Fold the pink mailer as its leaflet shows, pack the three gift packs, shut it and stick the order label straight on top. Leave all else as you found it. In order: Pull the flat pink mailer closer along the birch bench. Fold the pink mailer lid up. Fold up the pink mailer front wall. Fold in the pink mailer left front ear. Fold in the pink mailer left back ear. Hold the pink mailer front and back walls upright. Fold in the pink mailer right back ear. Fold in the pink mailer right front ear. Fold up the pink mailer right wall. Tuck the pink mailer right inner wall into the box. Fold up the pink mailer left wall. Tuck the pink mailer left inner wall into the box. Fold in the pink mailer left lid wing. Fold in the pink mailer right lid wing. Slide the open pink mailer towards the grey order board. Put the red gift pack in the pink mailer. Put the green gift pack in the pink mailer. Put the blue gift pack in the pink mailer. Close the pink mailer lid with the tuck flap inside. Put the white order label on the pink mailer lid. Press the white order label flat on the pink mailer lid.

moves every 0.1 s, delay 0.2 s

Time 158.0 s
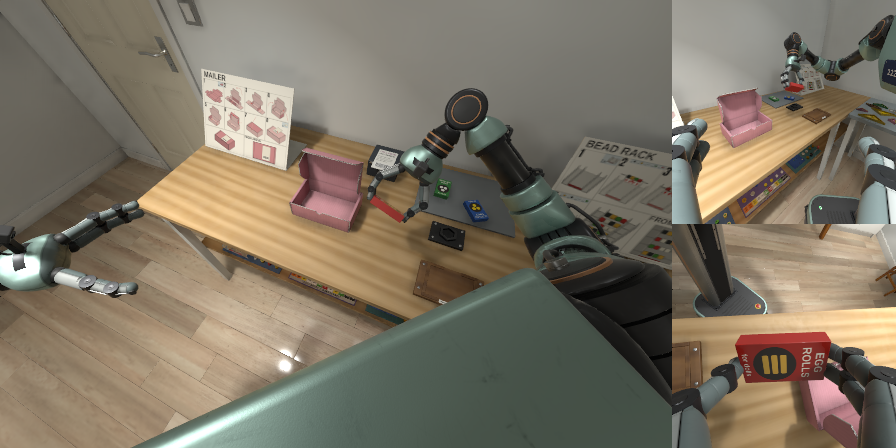C555 R535606340452583471418470549078t500452645i512548647m488547647e610593301 L416585299589520540541499409126t500584640i512417641m488417641e381592200 E478555

B510524501
hold
hold
hold
hold
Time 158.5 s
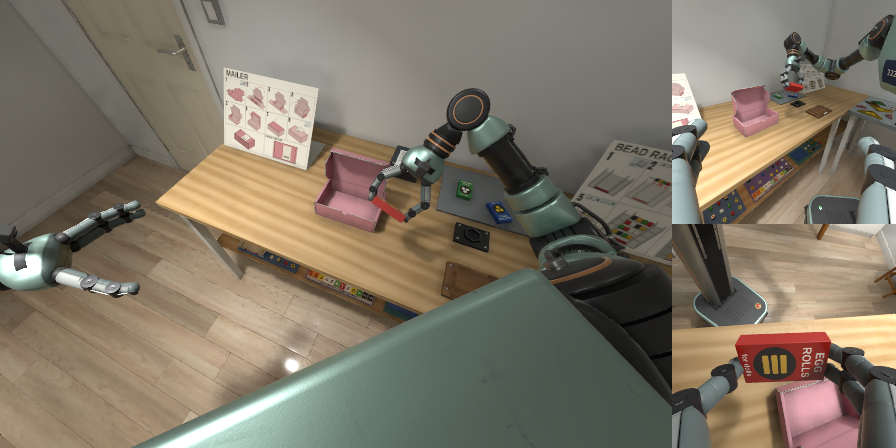C555 R536606339452583471418469549078t500452645i512548647m488547647e610592301 L417585299589520540541499409126t500584640i512417641m488417641e380591200 E478555

hold
hold
hold
Rt500522498i500485499
hold
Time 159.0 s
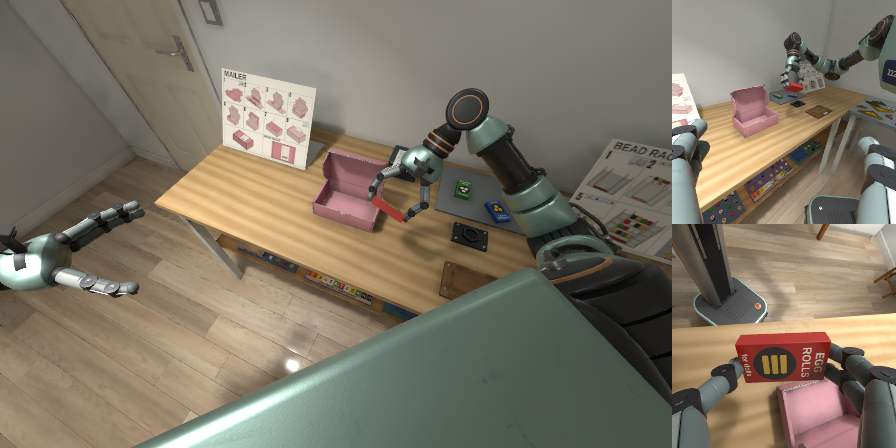C555 R535606340452583471418469549078t500452645i512548647m488547647e609592301 L416585299589520540541499409126t500584640i512417641m488417641e380592200 E478555

hold
R501502500502499499500
R502518507511497494500
R505535515521494489500
R508542519526492485500
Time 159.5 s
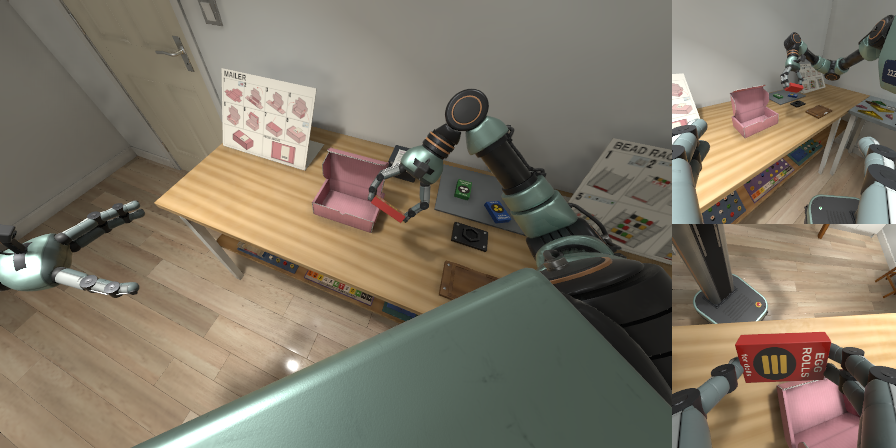C555 R535609341455586475416469545078t500452645i512548647m488547647e608594300 L416585299589521540541499409126t500584640i512417641m488417641e379592200 E478555

R512540518527491483500
R516537516526492481500
R518535514524492480500
R512530514521493480500
R503524514517494481500
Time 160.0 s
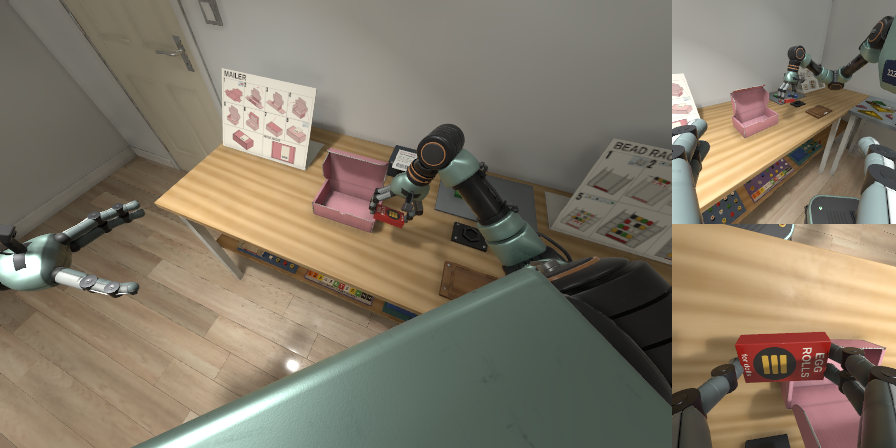C555 R542631352485598513404482519078t500452645i512548647m488547647e599609290 L416585299589521540541499409126t500584640i512417641m488417641e379591200 E478555

R488516516512497486500
R472509518506499492500
R459505521
R454503522501500498500
R453502524
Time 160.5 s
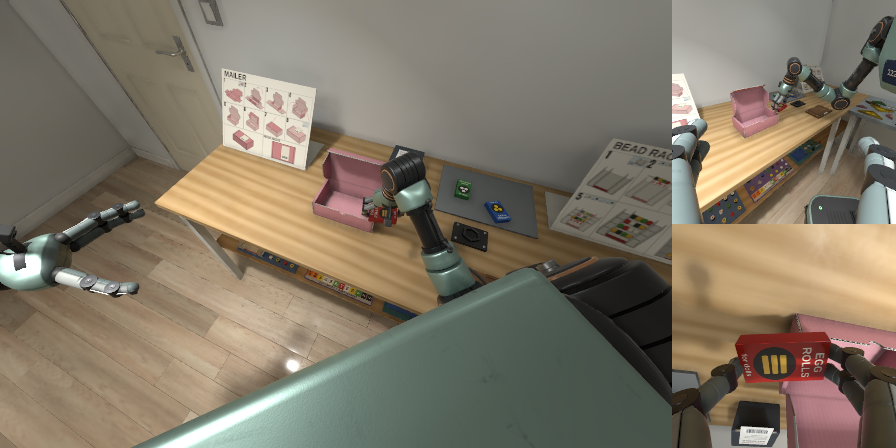C555 R534640362503595530401499512078t500452645i512548647m488547647e564625284 L416585299589521540541499409126t500584640i512417641m488417641e379592200 E478555

R456502527
R465507533
R480517538
R495529534
R503540522
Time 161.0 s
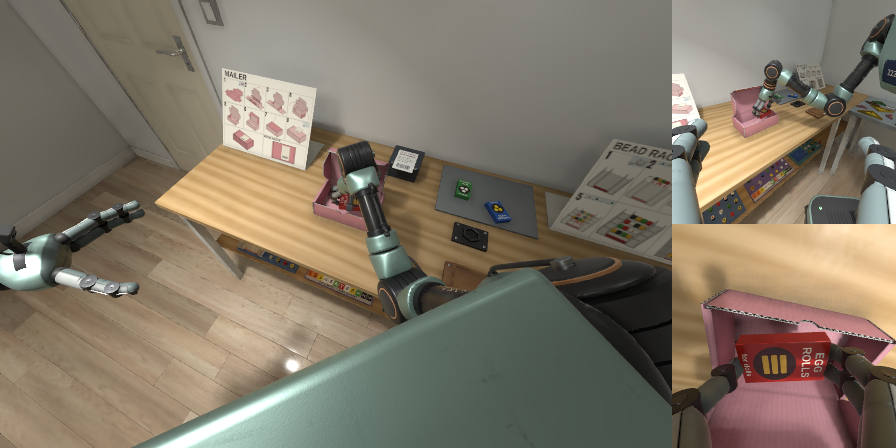C555 R514644378505595530401501512078t500452645i512548647m488547647e540620292 L417585299589520540541499409126t500584640i512417641m488417641e380591200 E478555

R504542510
R503528502
R502515500
hold
R502501499
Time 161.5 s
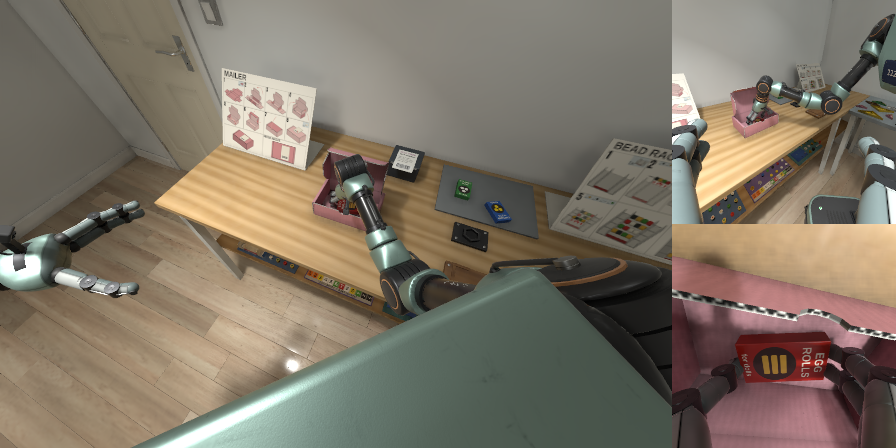C555 R514660384504595530401501512078t500452645i512548646m488547647e542620294 L417585299589521540541499409126t500584640i512417641m488417641e379591200 E478555

Rt500521498i500487499m500480499
hold
Rt500511500i500493500m500489500
Rt500501500i500499500m500499500
Rt500499500i500501500m500501500
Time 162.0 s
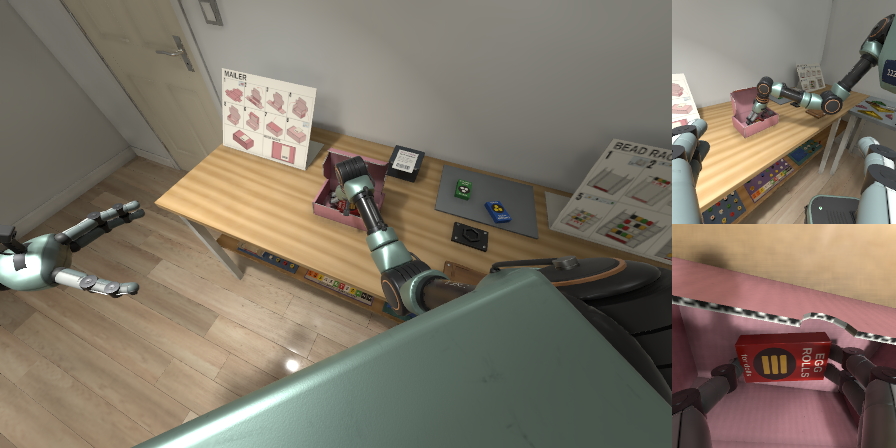C555 R515660384504595531401500512078t500452645i512548646m488547647e542620293 L416585299589520540541499409126t500584640i512417641m488417641e379591200 E478555

Rt500498500i500503500m500503500
Rt500498500i500504500m500504500
Rt500494500i500508501m500507500
Rt500491500i500512501m500508500
Rt500493500i500512500
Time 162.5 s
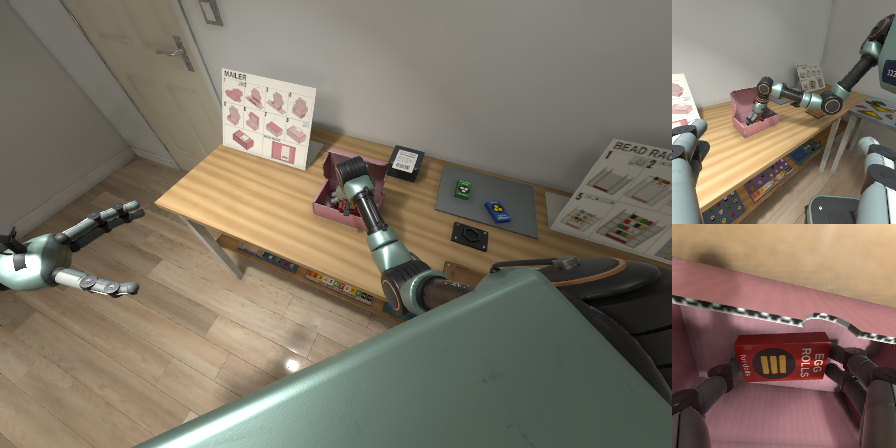C555 R515660384504595531401500512086t500447645i512550646m488552647e542620293 L416585299589520540541499409126t500584640i512417641m488417641e379591200 E478555

Rt500497500i500510500
Ri500507499
hold
Ri500503499
R500493499i500501500
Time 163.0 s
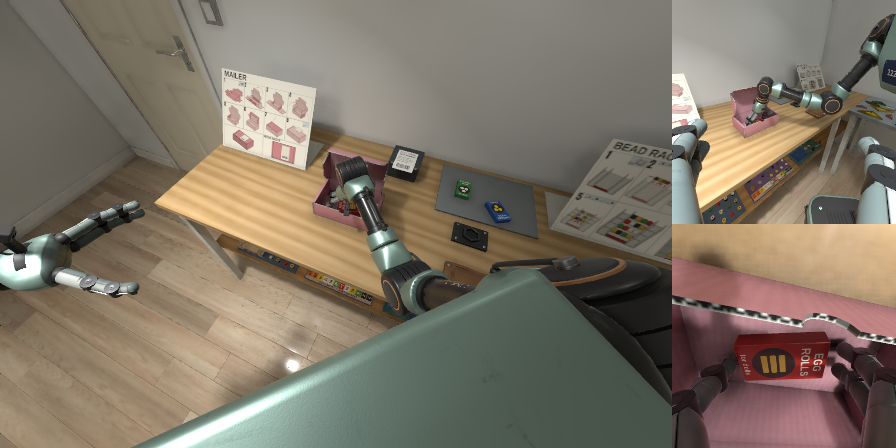C555 R515661384504595531401500512101t500442646i512562646m488557647e542620293 L416585299589520540541499409126t500584640i512417641m488417641e379591200 E478555

R500479499i500499500
R500464493i500496500
R499453479i500494500
R507457466
R526471457500500500500
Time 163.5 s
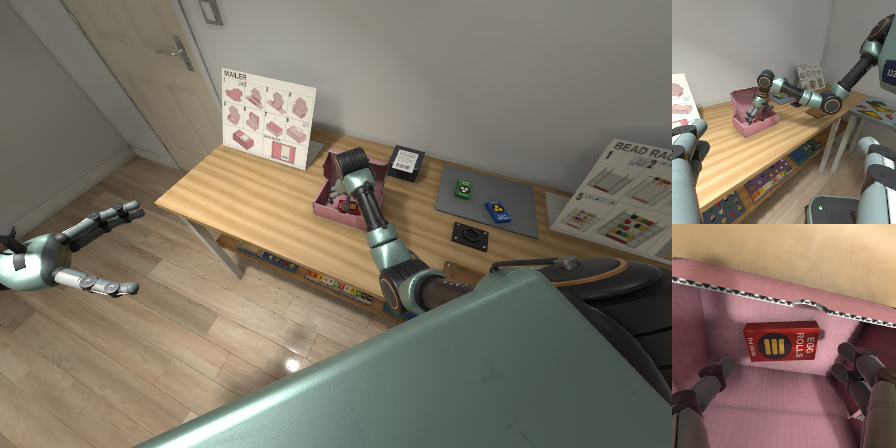C555 R514648380504595531401500512100t500441646i512560646m488557647e540620292 L417585299589520540541499409126t500584640i512417641m488417641e379591199 E478555

R544487457
R557495464
R560497475
R558498488499501500500
R552499498499502500500
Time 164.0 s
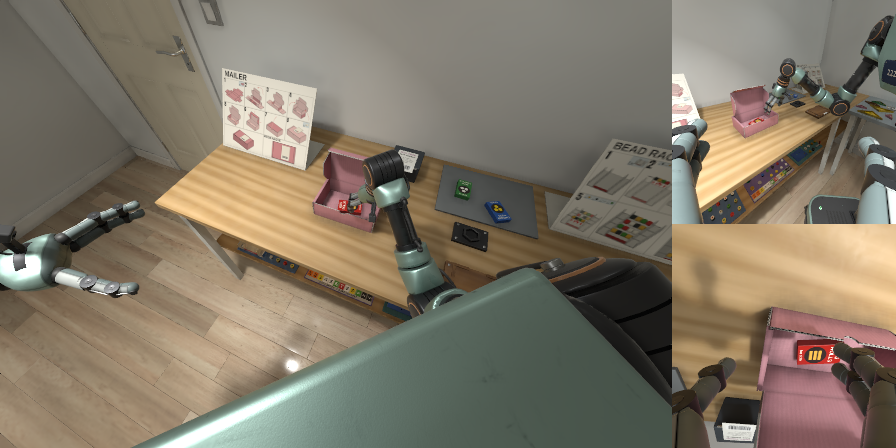C555 R536639361504595532401500512099t500441646i512558646m488558647e566625283 L417585299589520540541499409126t500584640i512417641m488417641e379591200 E478555

R552500509499503500500
R554500521499504500500
R554501533498505501500
R552501542498506501500
R552502545499506500500
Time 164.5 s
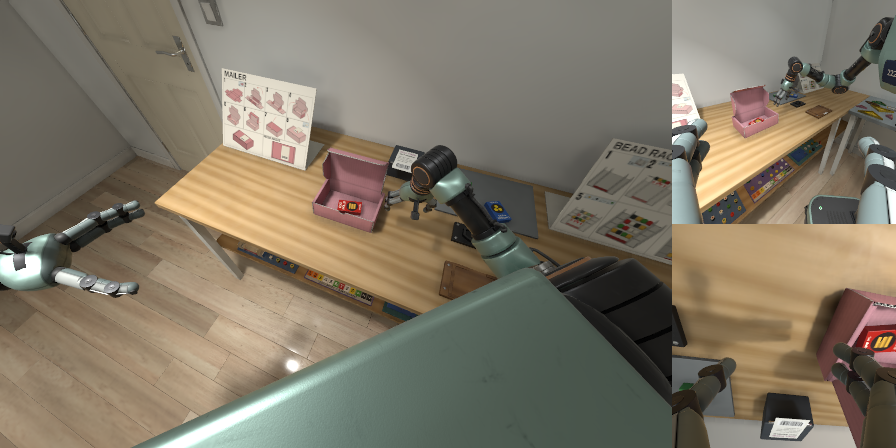C555 R563640369505595529402500518099t500441646i512558646m488558647e605605289 L416585299589520540541500409126t500584640i512417641m488417641e379592200 E478555

R552502543500506500500
R555502538500506500500
R559502534500506500500
R560503530499507500500
R561503527499507500500
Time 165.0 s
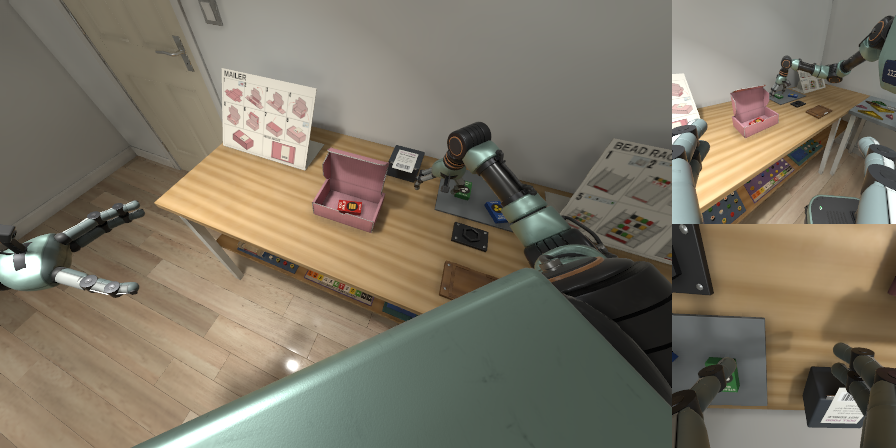C555 R592641391508596526404499529099t500441646i512558646m488558647e609594299 L416585299589521540541499409126t500584640i512417641m488417641e379591200 E478555

R558503524500506499500
R554502521500505499500
R545502516500504499500
R527502509
hold
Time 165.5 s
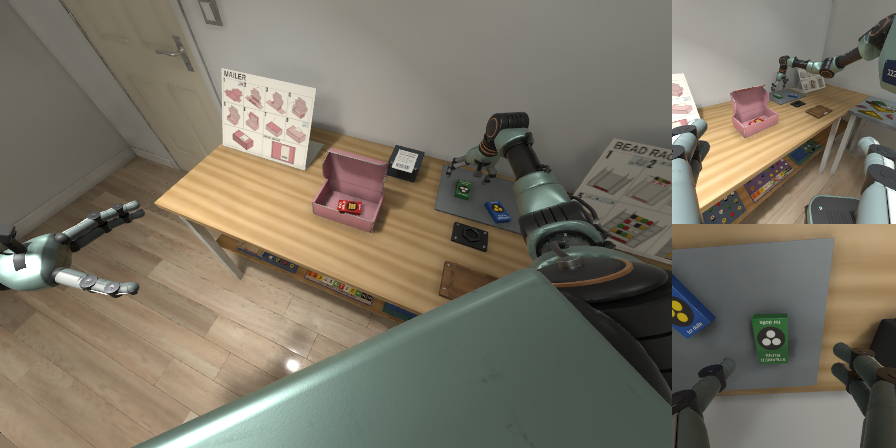C555 R622643403509597524408499540099t500441646i512558646m488558647e603587311 L416585299589521540541499409126t500584640i512417641m488417641e379591200 E478555

R499500499500500499500
hold
hold
hold
hold
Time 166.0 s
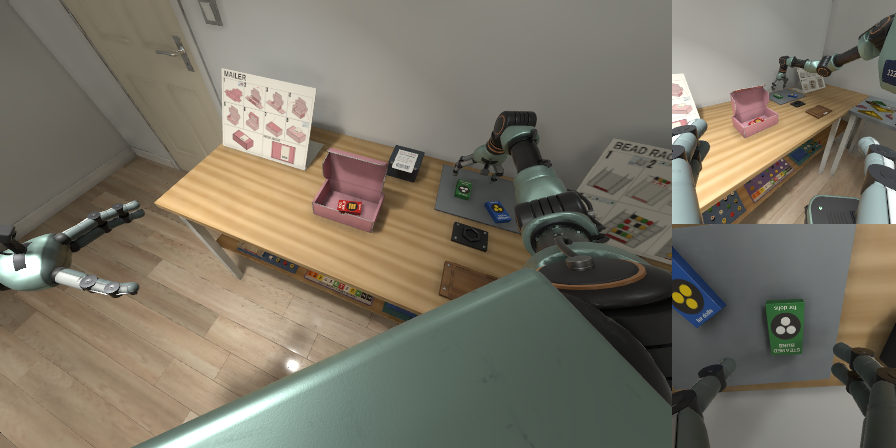C555 R624643404510597524409500540099t500441646i512558646m488558647e602587312 L416585299589521540541499409126t500584640i512417641m488417641e379591200 E478555

R499499499
R498499499
hold
hold
hold
R500512499t500507500i500490501m500492500
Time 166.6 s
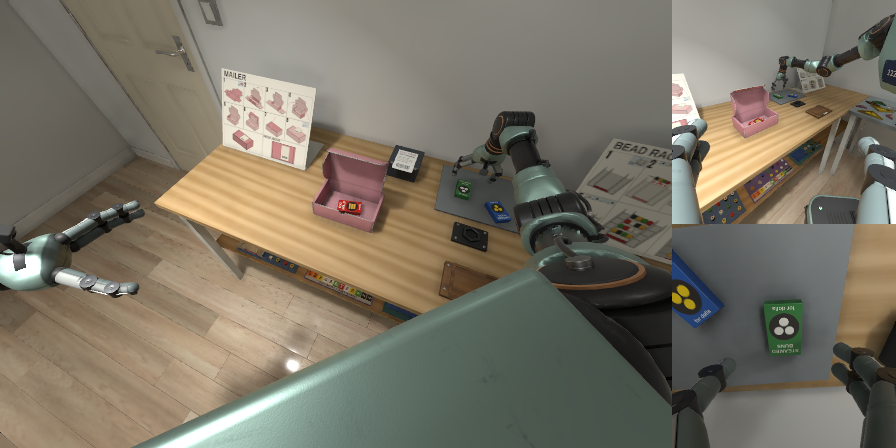C555 R624643404510597524408500540099t500441646i512558646m488558647e602587312 L416585299589521540541499409126t500584640i512417641m488417641e379591200 E478555

R499526499t500511500i500487501m500489500
R499532499500501500500i500487500m500489500
R500529499t500507500i500496500m500496500
R500523499t500505500i500496500m500495500
R500515499t500502500i500499500m500500499
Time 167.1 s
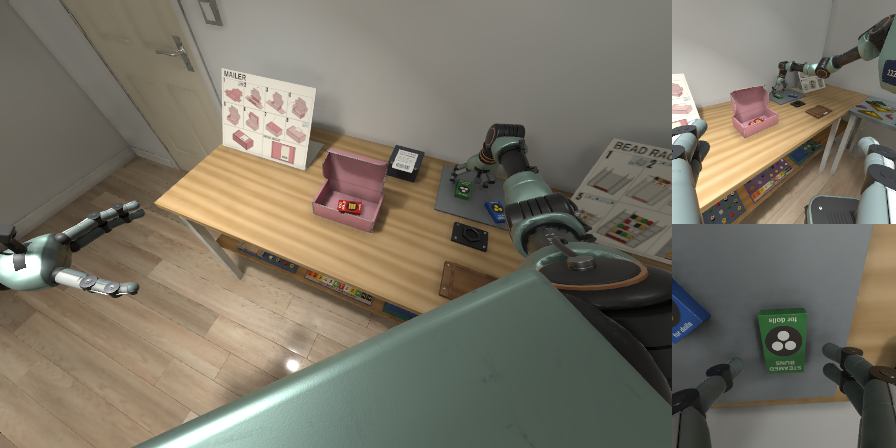C555 R624655404510597523409500541077t500452646i512545647m488547647e597589314 L416585299589521540541499409126t500584640i512417641m488417641e379591200 E478555

R500506498i500493500m500493500
Rt500499500i500498500m500497500
R500502498t500501500i500497500
Rt500513499i500489499m500491499
Rt500517498i500486499m500488499
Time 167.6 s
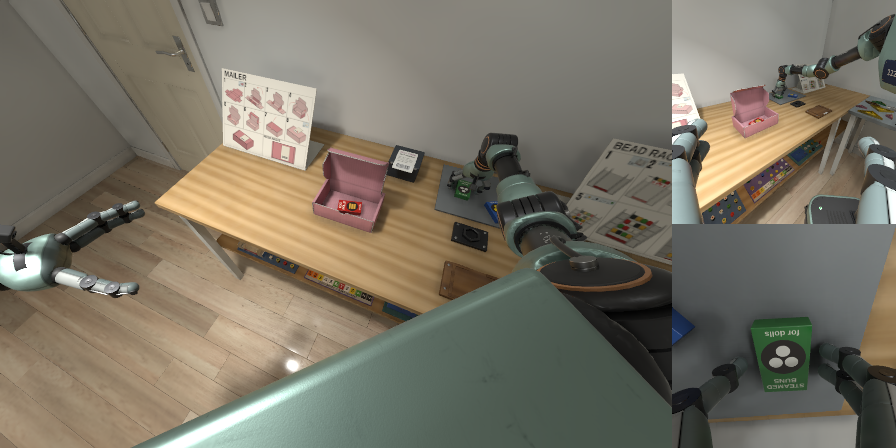C555 R624659405510597524409499541073t500453646i512544646m488543647e596590315 L416585299589521540541499409126t500584640i512417641m488417641e379591200 E478555

Rt500525496i500478498m500481498
Rt500526493i500473496m500478496
Rt500523493i500474495m500478495
Rt500523492i500477495m500476494
hold
